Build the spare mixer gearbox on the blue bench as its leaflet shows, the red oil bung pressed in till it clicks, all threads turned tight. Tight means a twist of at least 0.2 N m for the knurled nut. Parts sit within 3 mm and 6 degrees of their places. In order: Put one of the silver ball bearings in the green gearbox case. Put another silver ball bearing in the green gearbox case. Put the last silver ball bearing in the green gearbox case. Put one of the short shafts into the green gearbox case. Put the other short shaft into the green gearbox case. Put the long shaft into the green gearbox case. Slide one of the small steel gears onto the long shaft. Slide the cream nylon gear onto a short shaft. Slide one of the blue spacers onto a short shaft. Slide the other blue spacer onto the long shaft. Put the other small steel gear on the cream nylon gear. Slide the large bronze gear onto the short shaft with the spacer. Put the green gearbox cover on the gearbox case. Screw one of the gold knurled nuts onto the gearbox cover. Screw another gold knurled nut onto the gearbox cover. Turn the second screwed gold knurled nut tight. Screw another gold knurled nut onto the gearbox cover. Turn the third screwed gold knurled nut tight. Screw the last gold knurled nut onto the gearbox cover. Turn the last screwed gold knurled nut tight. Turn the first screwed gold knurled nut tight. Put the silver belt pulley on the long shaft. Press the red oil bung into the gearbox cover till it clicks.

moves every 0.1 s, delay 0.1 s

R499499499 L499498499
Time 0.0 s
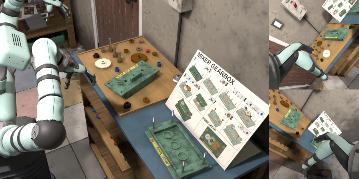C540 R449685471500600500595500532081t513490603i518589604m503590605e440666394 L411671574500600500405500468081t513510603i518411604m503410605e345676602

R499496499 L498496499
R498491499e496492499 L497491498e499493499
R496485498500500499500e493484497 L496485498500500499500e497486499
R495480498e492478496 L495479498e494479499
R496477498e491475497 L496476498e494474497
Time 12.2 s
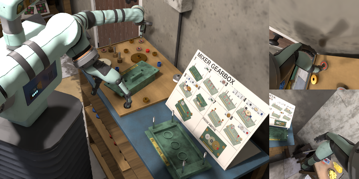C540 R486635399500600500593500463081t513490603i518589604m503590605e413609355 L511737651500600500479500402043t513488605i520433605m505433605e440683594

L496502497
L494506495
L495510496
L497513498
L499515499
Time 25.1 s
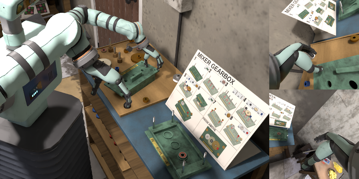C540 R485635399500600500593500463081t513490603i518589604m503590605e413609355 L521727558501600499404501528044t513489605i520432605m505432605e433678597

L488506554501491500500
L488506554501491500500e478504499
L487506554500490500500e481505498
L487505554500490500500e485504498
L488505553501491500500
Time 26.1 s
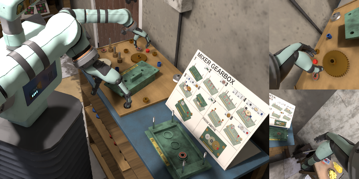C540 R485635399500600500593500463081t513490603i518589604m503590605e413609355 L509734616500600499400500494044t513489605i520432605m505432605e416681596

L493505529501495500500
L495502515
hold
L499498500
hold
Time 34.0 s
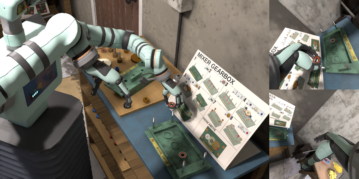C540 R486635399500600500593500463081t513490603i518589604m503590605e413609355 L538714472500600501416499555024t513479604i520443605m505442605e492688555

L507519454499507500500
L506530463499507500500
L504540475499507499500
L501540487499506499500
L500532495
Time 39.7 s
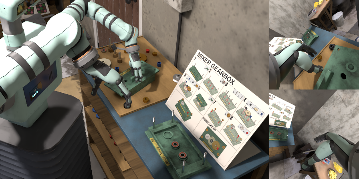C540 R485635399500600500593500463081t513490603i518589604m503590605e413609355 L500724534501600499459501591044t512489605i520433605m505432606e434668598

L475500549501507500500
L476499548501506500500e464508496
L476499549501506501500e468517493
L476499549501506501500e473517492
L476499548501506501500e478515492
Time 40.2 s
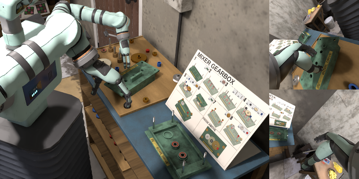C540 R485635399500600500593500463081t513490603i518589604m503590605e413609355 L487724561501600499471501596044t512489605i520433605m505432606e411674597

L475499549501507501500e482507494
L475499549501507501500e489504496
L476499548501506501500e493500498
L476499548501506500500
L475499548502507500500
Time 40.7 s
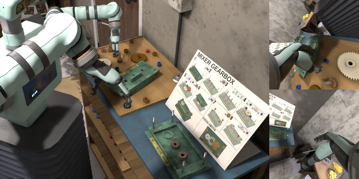C540 R485635399500600500593500463081t513490603i518589604m503590605e413609355 L474724588501600499483501599044t512489605i520433605m505432606e403678594

L475501548502507501500
L475504548501506501500
L476507547501506501500
L478515543501506501500
L481521537501506500500
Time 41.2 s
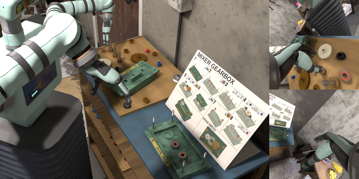C540 R485635399500600500593500463081t513490603i518589604m503590605e413609355 L460726614501600499495501600044t512489605i520433605m505432606e405673596

L486523525502505500500
L492521512502503501500
L496512504501502501500
L498503501
hold
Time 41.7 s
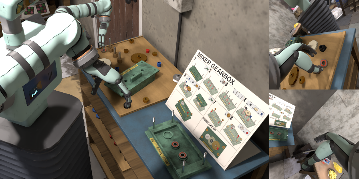C540 R485635399500600500593500463081t513490603i518589604m503590605e413609355 L455737626500600499503501600044t512489605i520433605m505432606e413679596

hold
L499509499501500500500
L500518499
L500519499
L500516499
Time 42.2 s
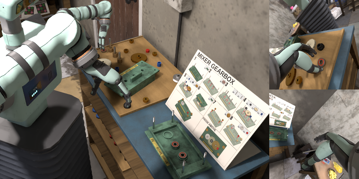C540 R485635399500600500593500463081t513490603i518589604m503590605e413609355 L455742626500600500504500600044t512489605i520433605m505432606e414682595

L500511499
L499506499
hold
hold
hold
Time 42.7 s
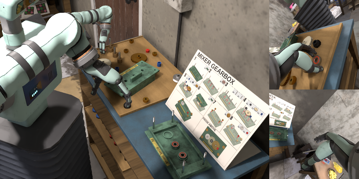C540 R485635399500600500593500463081t513490603i518589604m503590605e413609355 L455748625500600500504500600044t512489605i520433605m505432606e416686594

hold
hold
hold
L499498498
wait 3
Lt500494500i500505500m500506500
hold
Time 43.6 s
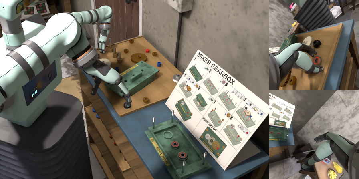C540 R485635399500600500593500463081t513490603i518589604m503590605e413609355 L455748625500600500504500600044t512488605i520433605m505432606e416686594

Li500505500m500506500
Lt500495500i500506500m500506500
Lt500495500i500506500m500506500
Lt500495500i500506500m500506500
Lt500500499i500506500m500501500
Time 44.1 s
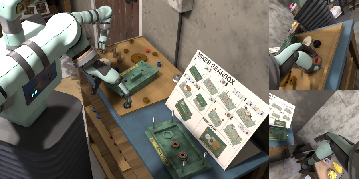C540 R485635399500600500593500463081t513490603i518589604m503590605e413609355 L455748625500600500504500600028t513481605i520442606m505441606e416686594

Lt500494498i499503499m500503498
Lt501485496i499505498m500506497
Lt502479495i499507498m500509497
L499494499t502484496i499506498m500507497
L499485499i499507498
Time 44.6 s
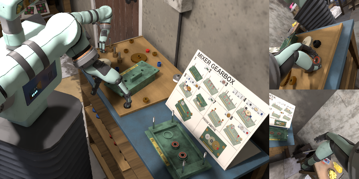C540 R485635399500600500593500463081t513490603i518589604m503590605e413609355 L455747625500600500504500600025t513480604i520443605m505442605e416686594

L500477497m500508497e491490502
L501472492m500508498
L503469483500501500500t501484496i499508498
L505466472500502500500t501482495i498509498m500510497
L507468463499502499500t501480494i498510497m499511496
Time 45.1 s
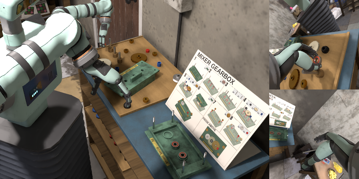C540 R485635399500600500593500463081t513490603i518589604m503590605e413609355 L456734620500600502505498600025t513480604i521443605m505442605e409679595

L509474455499503500500
L510480450498503500500
L511484449498502500500
L512487448499502500500
L513489447499503500500e501506499
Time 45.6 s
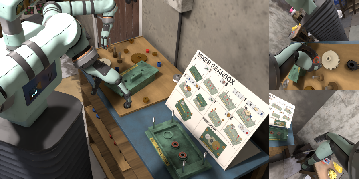C540 R485635399500600500593500463081t513490603i518589604m503590605e413609355 L462722595500600502510498600024t513480604i520443605m504443605e400672594

L516490448498503499500e508507501
L518491449498503499500e515506503
L521492450499503500500
L524493451499503500500
L528495453498503499500
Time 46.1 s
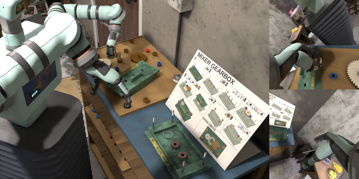C540 R485635399500600500593500463081t513490603i518589604m503590605e413609355 L473718567500600502516498599024t513480604i520443605m504443605e406674596

L532497455499503499500
L534498458499504499500
L535498459499504499500
L535499458499504499500e554501494
L534498457499504499500e555502489
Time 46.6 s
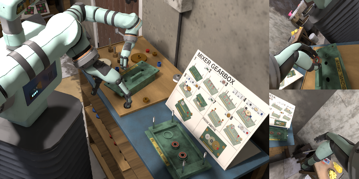C540 R486635399500600500593500463081t513490603i518589604m503590605e413609355 L491718543499600501523499597024t513480604i520443605m504443605e432675597

L531497456499503499500e551502486
L529497454499504498500e551503481
L528497453499504498500e550508476
L527496453499504499500e547513472
L526495451499504499500e546517466
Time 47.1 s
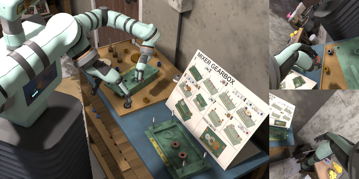C540 R486635399500600500593500463081t513490603i518589604m503590605e413609355 L508718519499600501531499595024t513480604i520443605m504443605e462676589

L525495451499504498500e542519462
L523496450499505498500
L523496450500505499500
L523497450500505499500
L523500450499505499500
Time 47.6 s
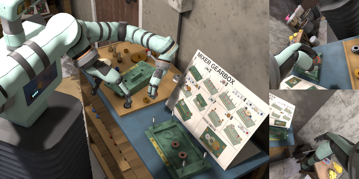C540 R486635399500600500593500463081t513490603i518589604m503590605e413609355 L522717492499600501540499592024t513480604i520443605m504443605e485684568

L522506451499505499500
L522513453500505498500
L518523460500505498500
L513534470499506498500
L508536482499505498500
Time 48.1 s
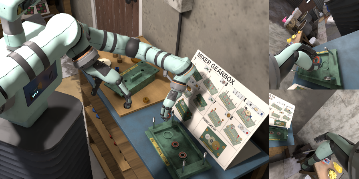C540 R486635399500600500593500463081t513490603i518589604m503590605e413609355 L534726468499600501550500587024t513480604i520443605m504443605e498689540

L503530492
L500519498500501498500
L499507500
hold
L499499500t500480494
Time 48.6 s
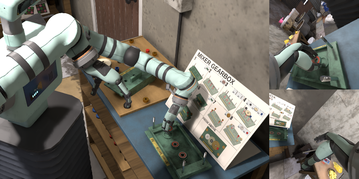C540 R485635399500600500593500463081t513490603i518589604m503590605e412609355 L536738465500600500553500585024t513480604i520443605m504443605e497694531

hold
hold
L499506501
L498513502
L497513502
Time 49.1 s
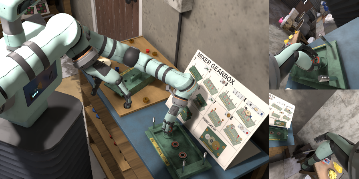C540 R485635399500600500593500463081t513490603i518589604m503590605e412609355 L536740465501600500553499585024t511480604i520444605m504443605e496695531

L498509501500500500500
L499505501
L499503500
L499502500
L499501500
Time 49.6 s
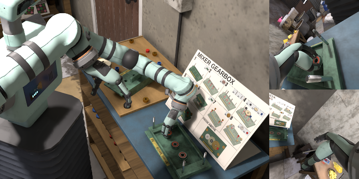C540 R485635399500600500593500463081t513490603i518589604m503590605e412609355 L535745465500600500553500585024t511480604i520444605m504443605e495697530

hold
Lt503480494m501510497
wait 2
Lt501489498i499505499m500505499
L498499501t499500500i499500500m499500500
Lt499501500i500499500m499499500
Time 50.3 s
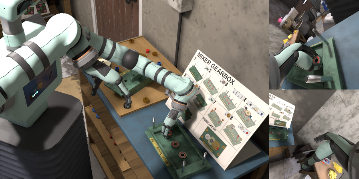C540 R485635399500600500593500463081t513490603i518589604m503590605e413609355 L535745465500600500553500585025t512480605i520443605m505443605e495697530

L499498501t499501500i500498500m500498500
L500492500t500501500i500498500m500498500
L500487499t500502500i500497500m500497500
L499490500t501504500i500495500m500495500
hold
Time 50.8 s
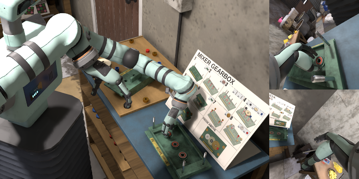C540 R486635399500600500593500463081t513490603i518589604m503590605e413609355 L536742465500600500553499585031t511483605i520440605m504439605e496696531

Lt501502500m501498500
L499498500
L499496500t501496500i500503500m501503500
L499486501500499500500t501494499i500502500m500502499
L497474504500497500500t501486497i499506499m500506498
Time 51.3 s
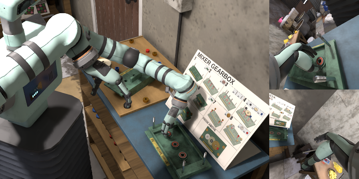C540 R485635399500600500593500463081t513490603i518589604m503590605e412609355 L536741465500600500553499585034t512484605i520438605m506437605e496696531

L492468514500495500500t500497500i500501500m500502500
L488468527500494500500t501492498i500505499m500505499
L484474538500492501500t500506501i501499500m500499501
L480482546500491501500
L479489550500491501500
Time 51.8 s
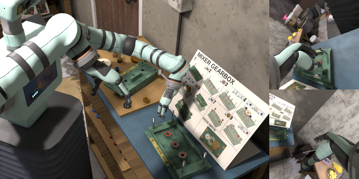C540 R485635399500600500593500463081t513490603i518589604m503590605e412609355 L530726479501600501542499591023t513477603i520441605m505441605e494691548

L478494551500491501500i500499501e471495548
L478497550500492501500
L478498550500492501500
L478499551500491501500
L478499551500491501500
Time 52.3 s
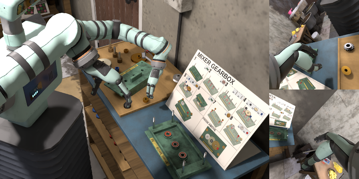C540 R486635399500600500593500463081t513490603i518589604m503590605e413609355 L518724506501600500526499597029t513482604i520440606m505440605e476686575

L478499551500491501500
L478499551500491501500e455484528
L478499551501491501500e454488523
L478499551501491500500e452491519
L478499551501491500500e453495514
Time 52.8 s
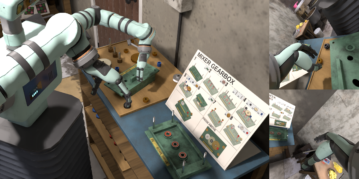C540 R485635399500600500593500463081t513490603i518589604m503590605e413609355 L506724534501600500509500600030t513482604i520440606m505440605e451677593

L478499551501491501500
L478500551501491501500
L478499552501491501500
L478499552501491500500
L477499551501491500500
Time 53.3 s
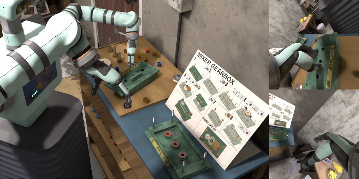C540 R485635399500600500593500463081t513490603i518589604m503590605e413609355 L494724562501600500491500600030t513482604i520440606m505440605e426676598

L477499552501491501500
L478500552501491501500
L479502550501491500500e480505496
L479504547501492500500e484513494
L483507537501493500500
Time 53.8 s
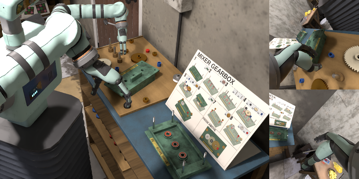C540 R485635399500600500593500463081t513490603i518589604m503590605e413609355 L483725590501600500475500597030t513482604i520440606m505440605e411676596

L488509525501495500500
L493505513
L497500503501499501500
L499499500
hold
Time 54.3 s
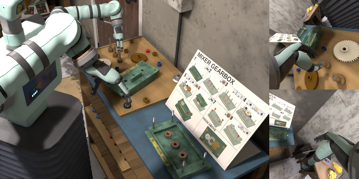C540 R485635399500600500593500463081t513490603i518589604m503590605e413609355 L479728599500600500469500595030t513482604i520440606m505440605e408679595

L499501499
L501511500
L502521501
L501524501
L500521500
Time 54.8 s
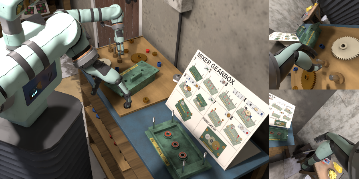C540 R485635399500600500593500463081t513490603i518589604m503590605e413609355 L479735600500600500469500595030t513482604i520440606m505440605e409682594

L499513499
L498506499
hold
L499499499
hold
hold
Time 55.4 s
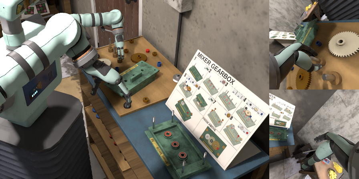C540 R485635399500600500593500463081t513490603i518589604m503590605e413609355 L479741599500600500469500595030t513482604i520440606m505440605e410687593

Lt500498500i500504500m500503500
Lt500496500i500506500m500505500
Lt500496500i500506500m500505500
Lt500496501i500506500m500505500
Li500506500m500505500
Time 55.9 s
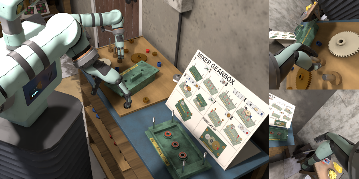C540 R485635399500600500593500463081t513490603i518589604m503590605e413609355 L479741599500600501469499595021t513478604i520445606m505444605e410687593

Lt500496500i500507500m500505500
Lt500494500i500507500m500505500
Lt500494500i500507500m500505500
Lt500495500i499506499m500505500
Lt500496500i499502499m500505500
